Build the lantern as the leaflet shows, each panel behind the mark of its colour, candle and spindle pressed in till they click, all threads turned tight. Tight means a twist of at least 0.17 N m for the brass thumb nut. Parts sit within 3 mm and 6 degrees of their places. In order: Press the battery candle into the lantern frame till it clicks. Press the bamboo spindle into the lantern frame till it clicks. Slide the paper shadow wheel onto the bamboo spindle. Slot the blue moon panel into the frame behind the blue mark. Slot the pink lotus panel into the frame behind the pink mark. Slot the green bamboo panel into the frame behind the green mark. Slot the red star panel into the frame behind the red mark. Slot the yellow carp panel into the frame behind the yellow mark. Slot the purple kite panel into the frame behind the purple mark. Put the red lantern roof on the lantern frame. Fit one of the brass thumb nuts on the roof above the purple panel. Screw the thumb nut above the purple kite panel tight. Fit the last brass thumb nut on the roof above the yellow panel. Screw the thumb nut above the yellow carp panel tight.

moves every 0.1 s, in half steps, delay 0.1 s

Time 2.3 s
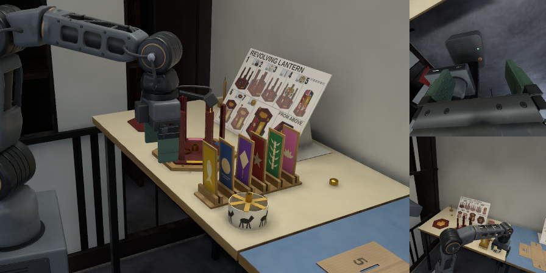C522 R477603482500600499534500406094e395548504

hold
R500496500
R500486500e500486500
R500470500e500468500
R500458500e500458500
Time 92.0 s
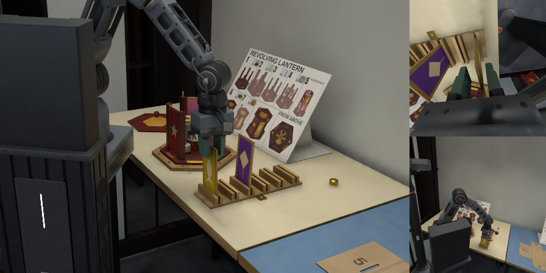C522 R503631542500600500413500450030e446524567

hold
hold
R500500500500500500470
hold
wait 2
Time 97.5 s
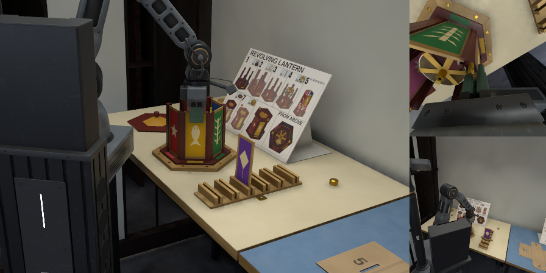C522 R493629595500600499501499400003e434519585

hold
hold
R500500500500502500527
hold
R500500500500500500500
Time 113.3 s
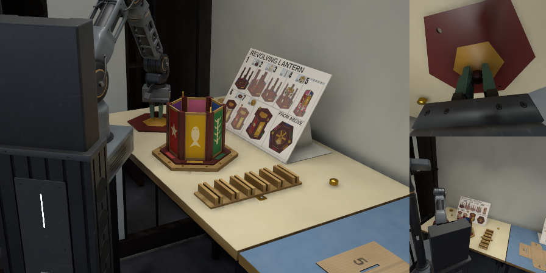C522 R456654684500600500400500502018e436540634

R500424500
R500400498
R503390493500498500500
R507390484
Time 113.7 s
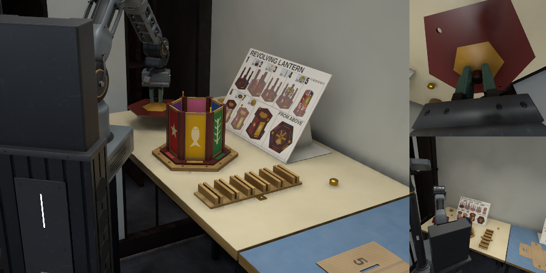C522 R456633683500600501400500502018e432531624

R515394471
R525402455
R532414441
R540426428
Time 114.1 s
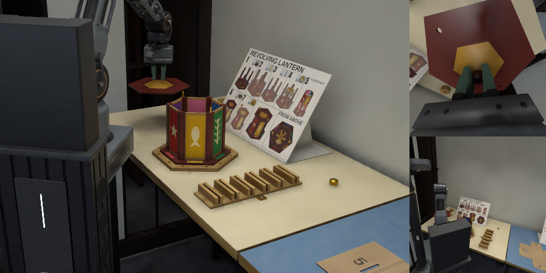C522 R461615675500600501400500502018e428522608

R545440419
R549452412
R551460408
R552464405498498498500
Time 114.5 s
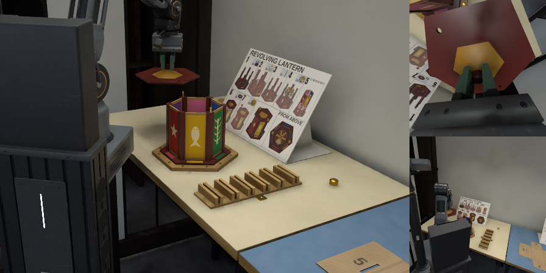C522 R470604656500600501400500502018e424518594

R552466405
R553466407
R553466407
R555466407
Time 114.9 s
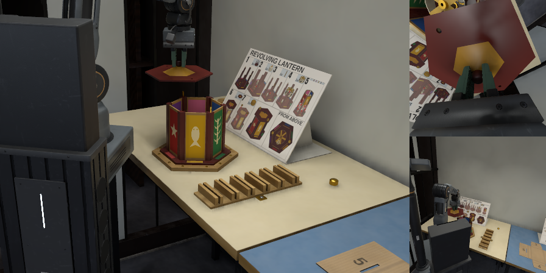C522 R482595633500600500400500501018e420516585

R555478407
R553500407
R543530423
R530560450
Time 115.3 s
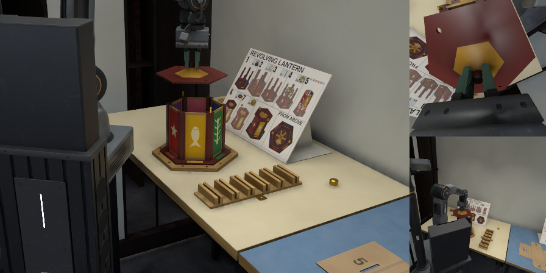C522 R491597616500600500400500501018e419516583

R516566475
R506552491
R502530498
hold
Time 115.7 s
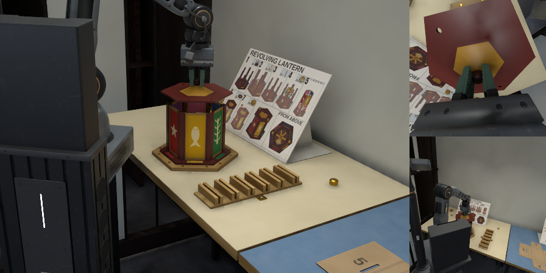C522 R493607614500600500400500501018e424517585

hold
hold
R500508500
R500516500502498502500
R500516498
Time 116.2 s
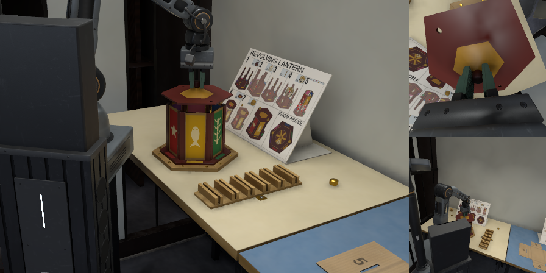C522 R493609614500600501400500500018e425517585

R500514498
R498514500
R500516500
R500516500
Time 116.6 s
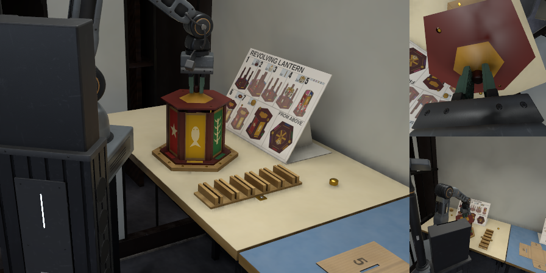C522 R493612614500600501400500500018e426517586

R500514500
R500510500
hold
hold
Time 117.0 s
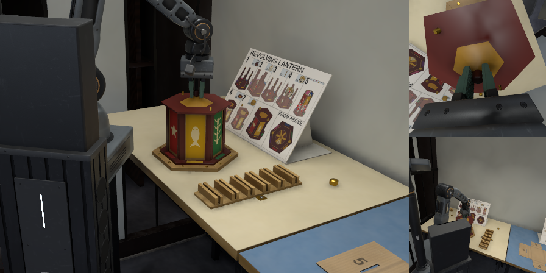C522 R493614614500600501400500500018e427517586

R500502500500500500527
hold
hold
hold
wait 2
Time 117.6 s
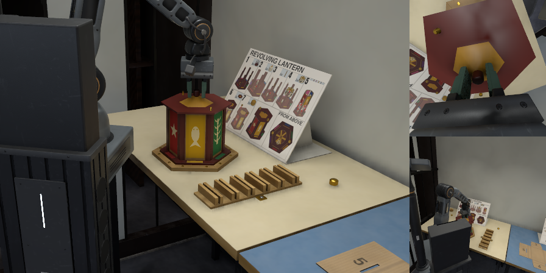C522 R493614614500600501400500500043e427517586

hold
hold
R500484500
R500458500
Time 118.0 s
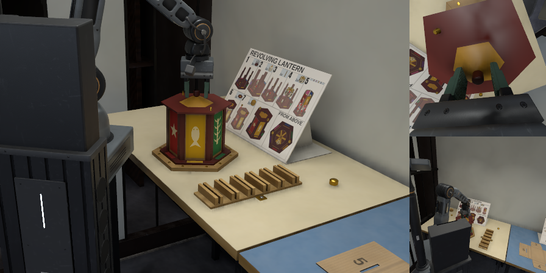C522 R493614614500600501400500500045e427517586

R501442518
R504444546500498500500
R509470574500496500500
R510508590
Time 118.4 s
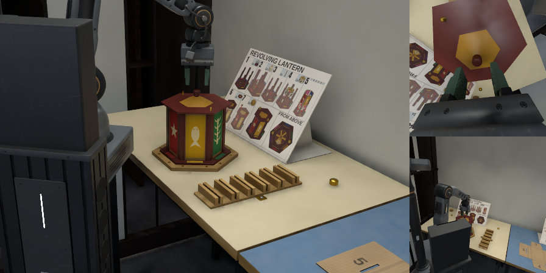C522 R494603622500600501400500499045e425517587

R511536596500498500500
R511544598500498500500
R511544598500498500500
R511544598500498500500
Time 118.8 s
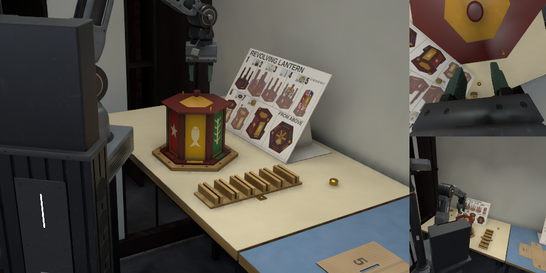C522 R496611643500600500400500497045e437521598

R512546600
R511546598502498500500
R509544598502496500500
R511544598
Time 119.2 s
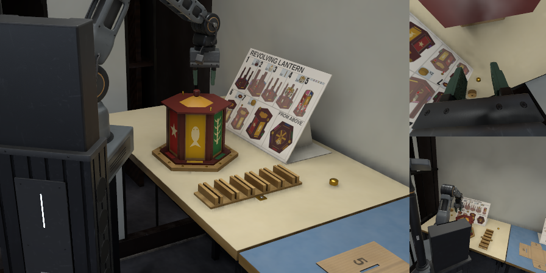C522 R499620664500600500400500495045e446529612

R511544598
R512546600500498500500
R512546600
R511546598502496500500
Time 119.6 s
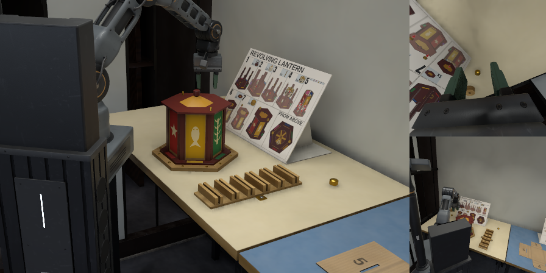C522 R501628682500600499400500494045e453543626

R511548598
R510552594502498500500
R510562579
R508570555502498498500
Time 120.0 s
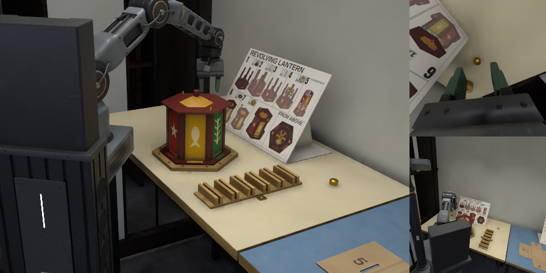C522 R504638702500600500400500492045e457563639

R504564532
R502548514500498500500
R503530504
hold
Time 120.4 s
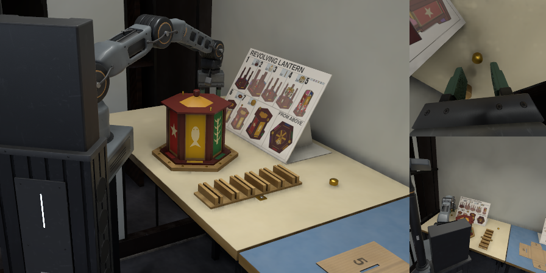C522 R505651708500600499400500491045e458573643

R500502500502500500500
hold
hold
R502522498
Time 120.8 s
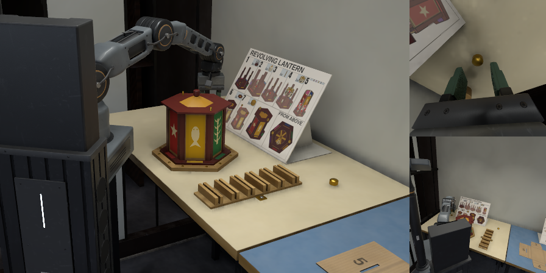C522 R505651708500600500400500491045e458573643

R501544496
R501548496
R500538498
R500530500
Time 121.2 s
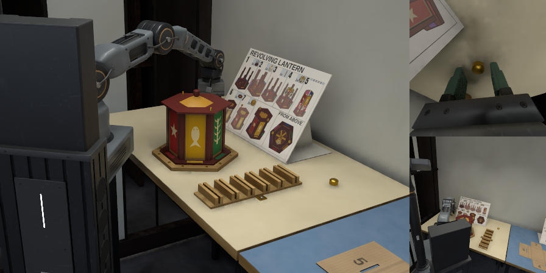C522 R505660707500600500400500491045e459577644

R500524500
R500514500
hold
R500500500
